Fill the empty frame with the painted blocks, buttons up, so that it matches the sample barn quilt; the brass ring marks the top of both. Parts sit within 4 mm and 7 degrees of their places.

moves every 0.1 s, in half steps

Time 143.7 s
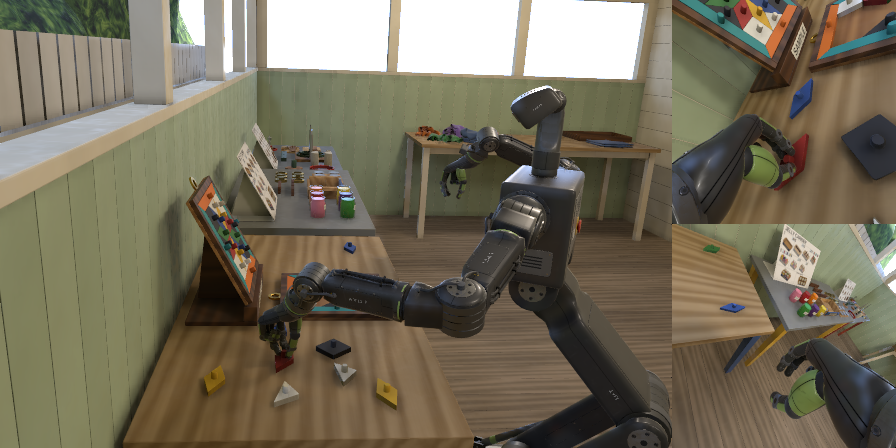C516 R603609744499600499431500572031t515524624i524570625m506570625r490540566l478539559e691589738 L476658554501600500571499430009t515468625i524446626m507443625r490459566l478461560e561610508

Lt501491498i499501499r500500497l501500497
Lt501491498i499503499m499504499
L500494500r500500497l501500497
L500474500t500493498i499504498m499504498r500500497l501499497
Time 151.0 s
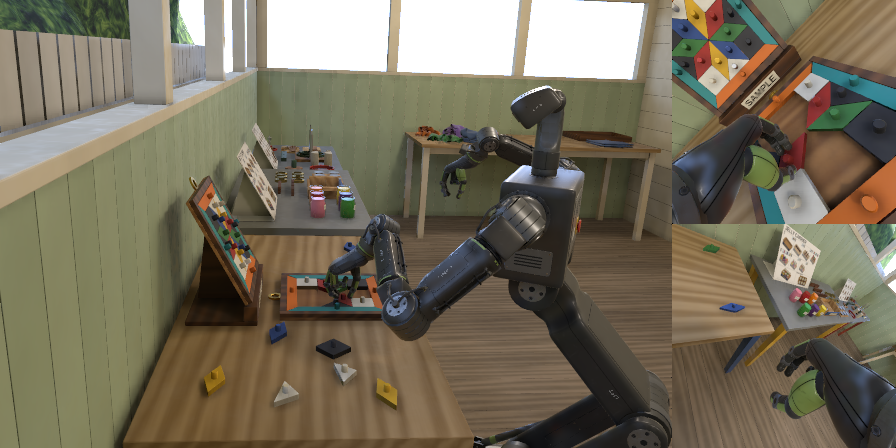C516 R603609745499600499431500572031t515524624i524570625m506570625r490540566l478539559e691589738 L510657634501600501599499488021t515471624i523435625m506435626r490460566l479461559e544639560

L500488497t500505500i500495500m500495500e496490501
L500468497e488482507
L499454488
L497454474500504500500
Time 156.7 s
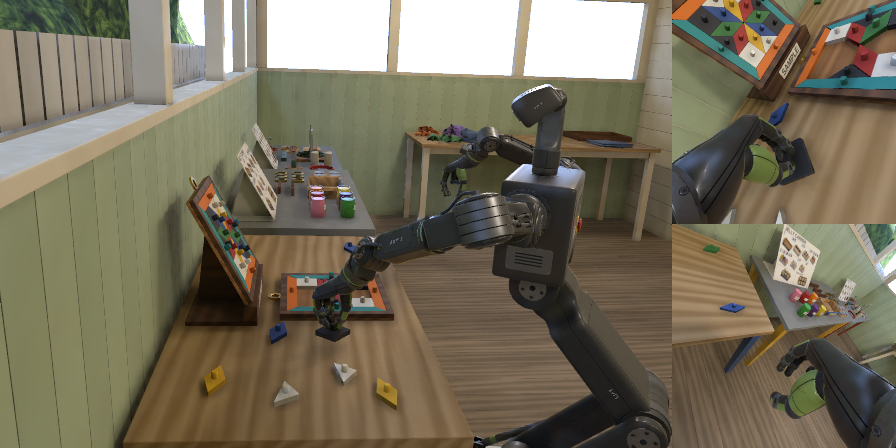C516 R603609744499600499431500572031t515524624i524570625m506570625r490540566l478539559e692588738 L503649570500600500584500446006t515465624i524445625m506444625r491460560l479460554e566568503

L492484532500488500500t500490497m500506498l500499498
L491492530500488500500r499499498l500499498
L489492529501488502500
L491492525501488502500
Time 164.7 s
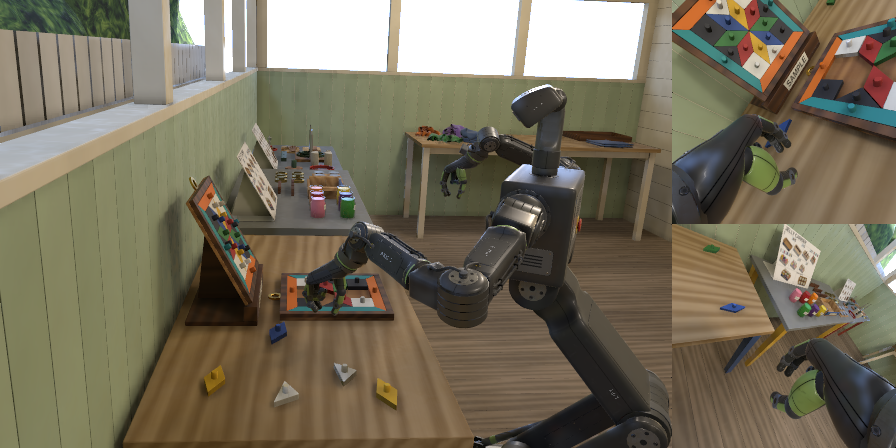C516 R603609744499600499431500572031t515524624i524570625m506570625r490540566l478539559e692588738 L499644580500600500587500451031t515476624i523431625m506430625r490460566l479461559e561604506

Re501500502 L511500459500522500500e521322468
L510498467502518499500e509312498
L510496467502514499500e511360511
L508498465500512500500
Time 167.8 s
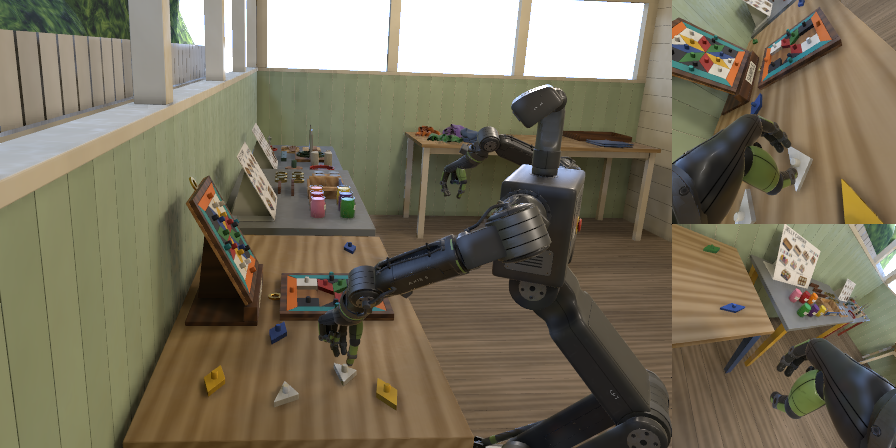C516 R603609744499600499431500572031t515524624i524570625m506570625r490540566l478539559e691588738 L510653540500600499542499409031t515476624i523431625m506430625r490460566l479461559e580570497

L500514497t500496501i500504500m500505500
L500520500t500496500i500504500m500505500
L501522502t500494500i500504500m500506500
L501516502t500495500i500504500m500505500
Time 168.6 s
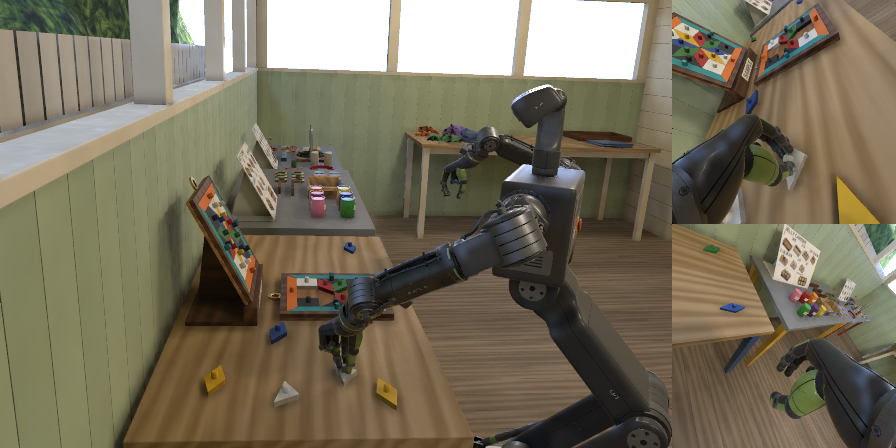C516 R603609744499600499431500572031t515524624i524570625m506570625r490540566l478539559e691588738 L510658539501600500542500409009t515466625i523442625m506443626r490460566l479461559e578572497

Lt500500499i500505500m500500499
Lt500500499i500505500
Lt500497499i500503500m500502499
Lt501492498i500501499m500504499
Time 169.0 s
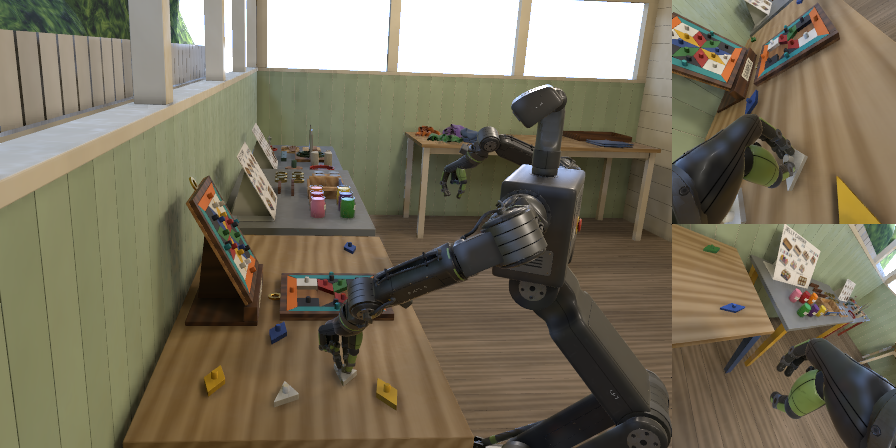C516 R603609744499600499431500572031t515524624i524570625m506570625r490540566l478539559e691588738 L510658539501600500542500409008t515467625i524445626m506442626r490460566l479461559e578572497

Lt501488497i499502498m500506498r500500497l500500497
hold
Lt501491498i499503499r500500497
L498494501r500500497l500500498
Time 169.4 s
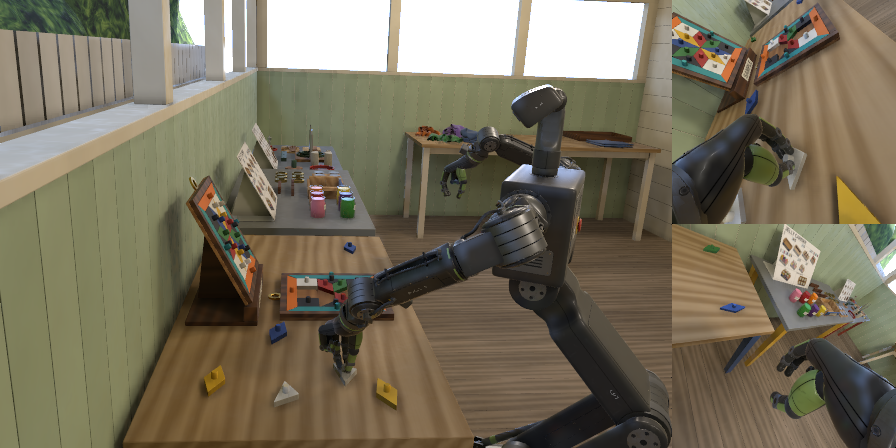C516 R603609744499600499431500572031t515524624i524570625m506570625r490540566l478539559e691588738 L510658539501600500542500409006t515465624i523444625m506443626r490460563l479460556e578572497

L498474501t500492498r500500497l500499498
L498454504
L496446518500502500500r500500497l500499498
L491452537
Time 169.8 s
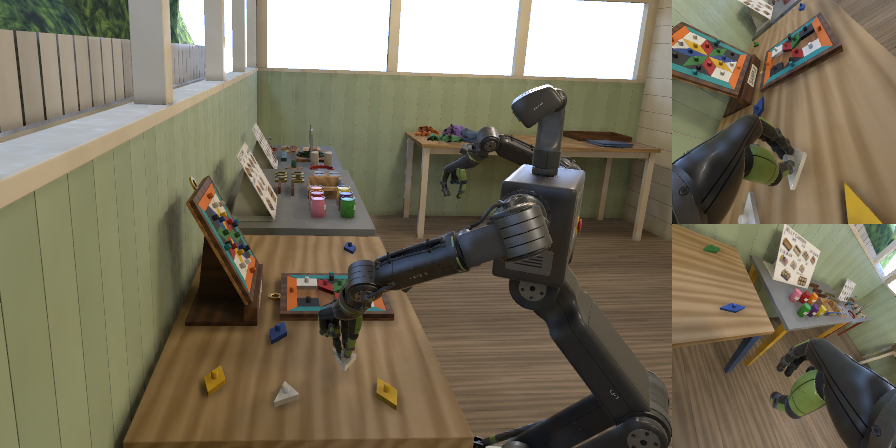C516 R603609744499600499431500572031t515524624i524570625m506570625r490540566l478539559e691588738 L510649542501600500541500409006t516465625i523444625m506443626r490460559l478459554e580570497

L484464564500504500500
L478476586r500499499l500499498
L472486601500504500500
L470494610500506500500
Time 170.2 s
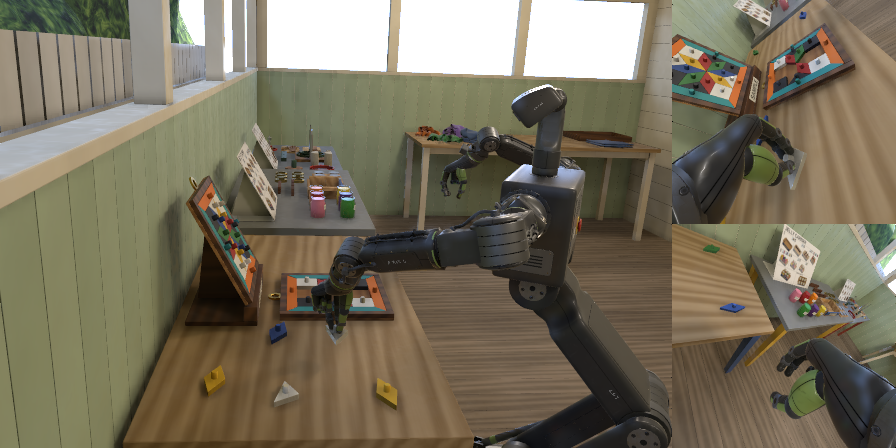C516 R603609744499600499431500572031t515524624i524570625m506570625r490540566l478539559e691588738 L504644561501600499538499408006t516465625i523444625m507443626r491459558l478458552e573575499

L471500615500506500500t500491497i499504498r499499499
L471500615501506502500
L468498614501506502500l500500499
L468498614500506500500r500499499
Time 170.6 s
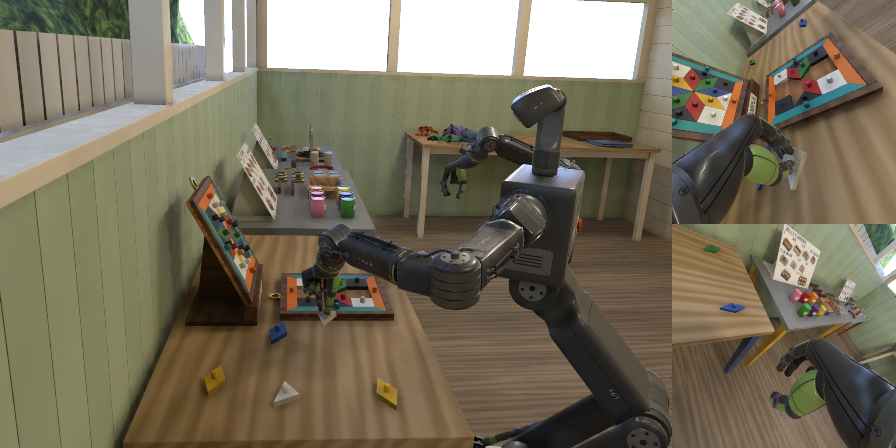C516 R603609744499600499431500572031t515524624i524570625m506570625r490540566l478539559e691588738 L499645583501600500534500406006t516465624i523444625m507443626r490459557l478458551e557596507

L471498615500506500500t499490497m499506497e426572581
L472498613501506502500i499505499r500499499e433552586
L472498613501506502500r500499499e436540594
L471498615501506502500t500490497
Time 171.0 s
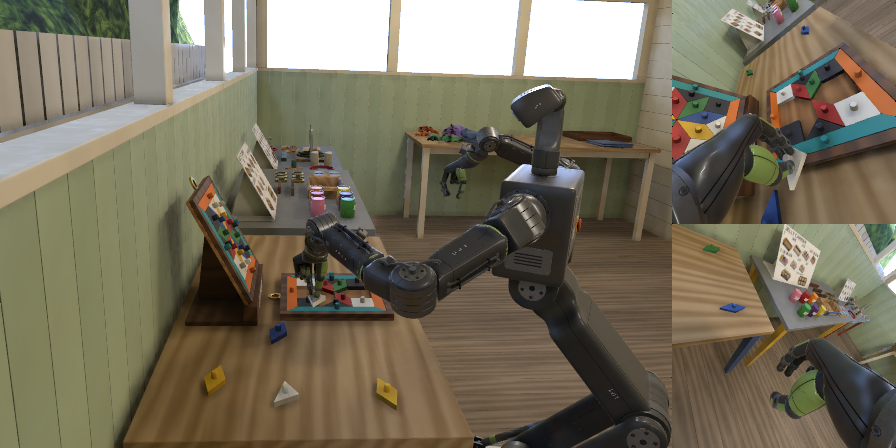C516 R603609745499600499431500572031t515524624i524570625m506570625r490540566l478539559e691588738 L491645611501600500529499404006t515464624i523445625m506443626r490457556l478458551e542609527

L471498615500506503500
L473498611498506501500
L475498598501504502500
L479498583501504502500
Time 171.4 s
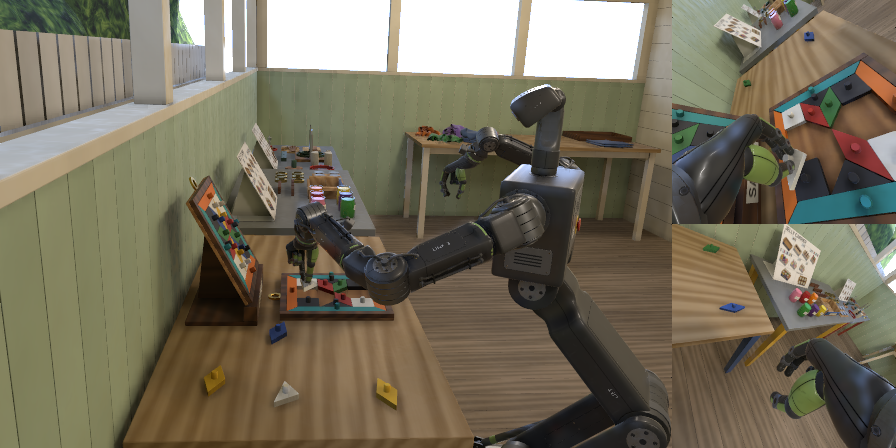C516 R603609745499600499431500572031t515524624i524570625m506570625r490540566l478539559e691588738 L485645635501600499526499403006t515464624i523445625m506443626r490457556l478458551e531613550

L484498564
L489500547501502502500
L492512529501502502500
L497524515
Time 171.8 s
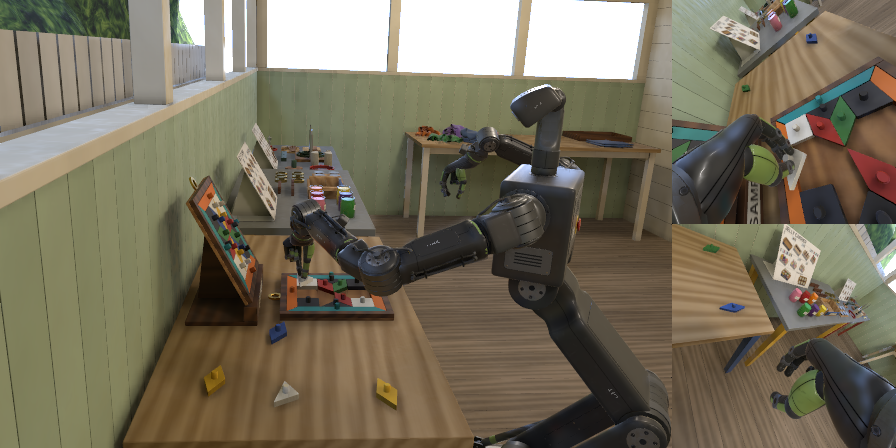C516 R603609745499600499431500572031t515524624i524570625m506570625r490540566l478539559e692588738 L482647645501600499524499403006t515465624i523445625m506443626r490457556l478458551e529613561

L499526506
L500524500
L500518497
L500510497
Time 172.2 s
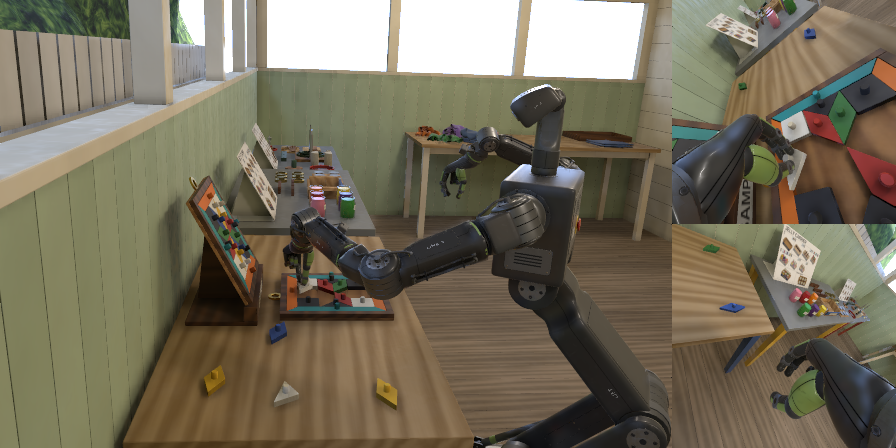C516 R603609745499600499431500572031t515524624i524570625m506570625r490540566l478539559e692588738 L482652645500600499524499403006t515465624i523445625m506443626r490457556l478458551e530615562

L500502497
L500500497
hold
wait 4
L503498495
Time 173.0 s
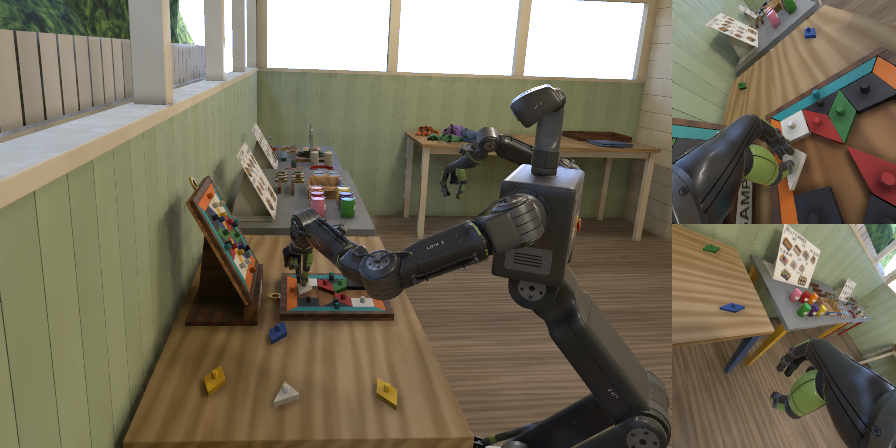C516 R603609745499600499431500572031t515524624i524570625m506570625r490540566l478539559e692588738 L482652645500600499524499403006t515465624i523445625m506443626r490457556l478458551e530615562

hold
hold
L500498497
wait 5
L500498497500506500500
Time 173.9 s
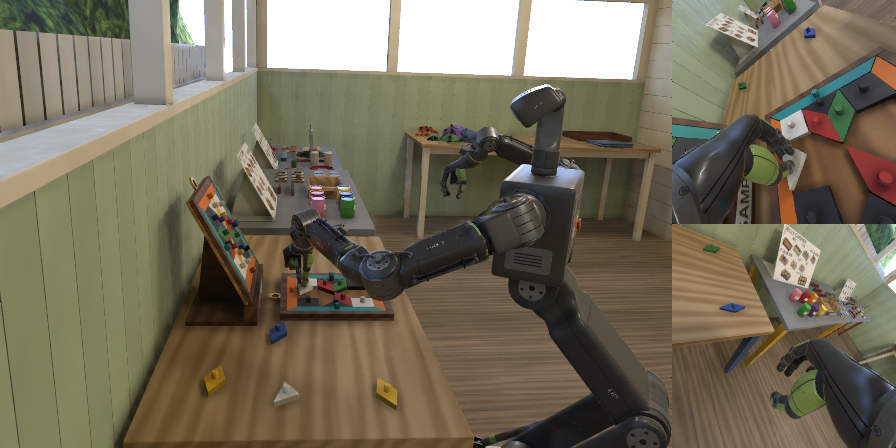C516 R603609745499600499431500572031t515524624i524570625m506570625r490540566l478539559e692588738 L483652645500600499524499403006t515465624i523445625m506443626r490457556l478458551e530615562

L501498494503512500500t499490497i499505498m500506498
L501498494503512500500
L501500494500508500500
L502502499
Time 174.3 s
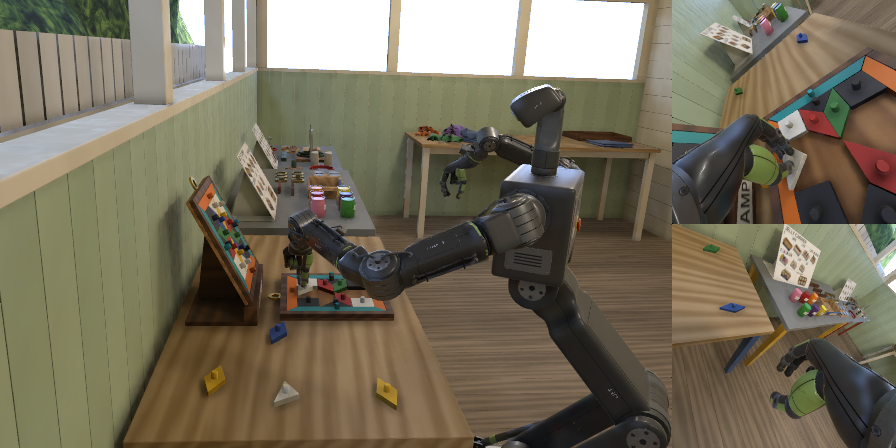C516 R603609745499600499431500572031t515524624i524570625m506570625r490540566l478539559e692588738 L482652644500600500516500401006t514465624i523445625m506443626r490457556l478458551e530615562

L502506499
L500510497
L499510498
L496508498
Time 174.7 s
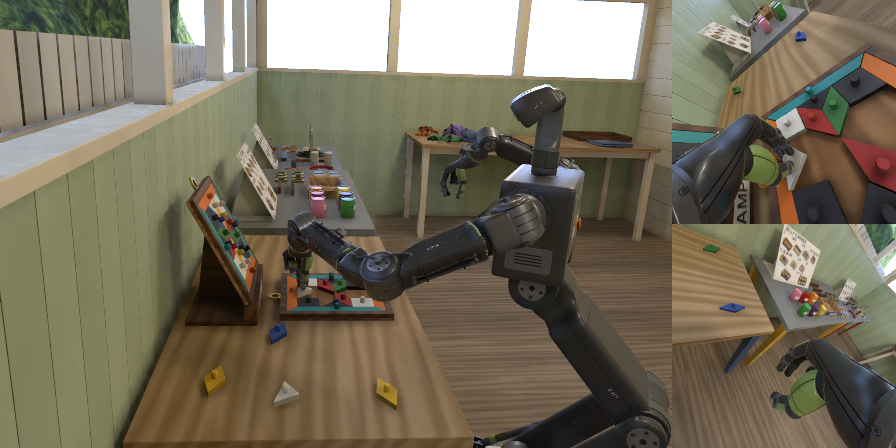C516 R603609745499600499431500572031t515524624i524570625m506570625r490540566l478539559e692588738 L482654644500600500516500401006t514465624i523446625m506443626r490457556l478458551e530616563

L495506497
L498506497
L499508498
hold
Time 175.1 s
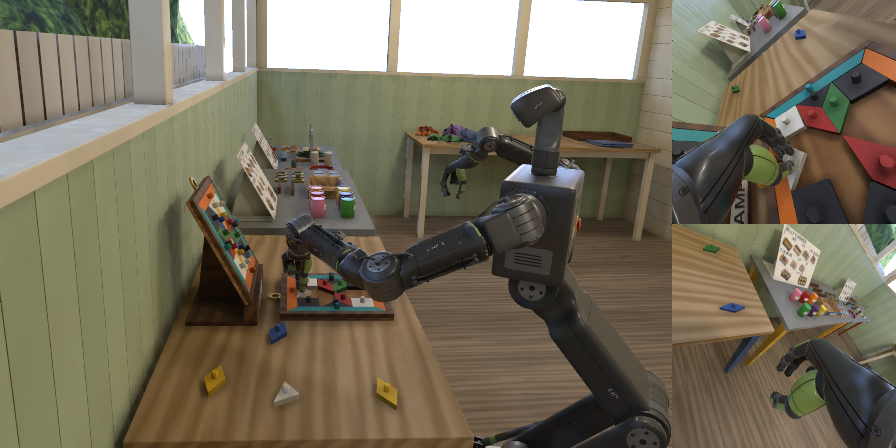C516 R603609745499600499431500572031t515524624i524570625m506570625r490540566l478539559e692588738 L482656644501600500516500401005t515465624i523445625m506443626r490457556l478458551e530617563

L500500497
hold
hold
Lt500495499i500502499m500503499
Lt499500500i500500501m500500501
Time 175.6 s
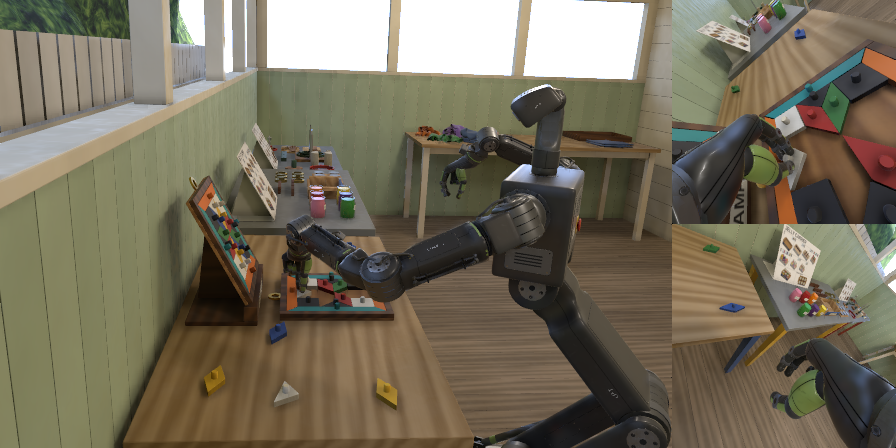C516 R603609745499600499431500572031t515524624i524570625m506570625r490540566l478539559e691588738 L482656644500600500516500401006t515465625i523445625m506443626r490457556l478458551e530617563

Lt500502500i500498500m500498500
Lt500504500i500496500m500496500
Lt500507500i500490500m500491499r500501502l500501501
Lt500505499i500490499r500503503l501503503
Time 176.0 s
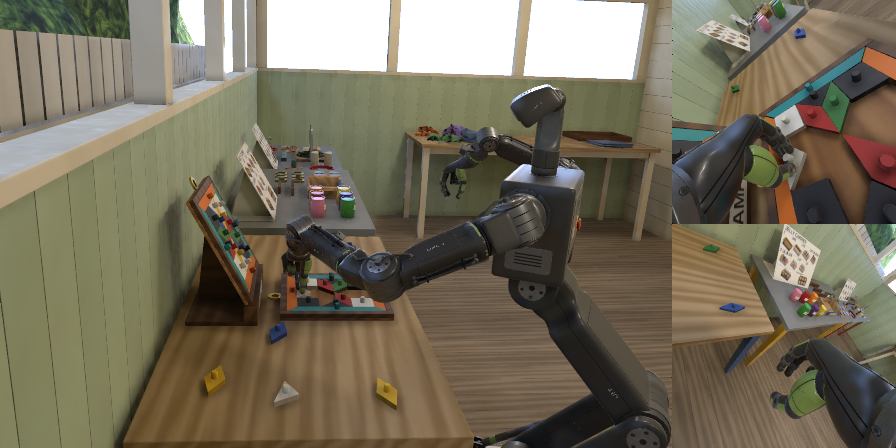C516 R603609745499600499431500572031t515524624i524570625m506570625r490540566l478539559e691588738 L481657644500600500516500401015t515469625i524440625m506439626r490457556l478458551e530617563

L502498499t500502500i500494500m500496500r500502506l500501504
Li500499500r500501504l501501503
Lm500501499l501500506
Lr500500502
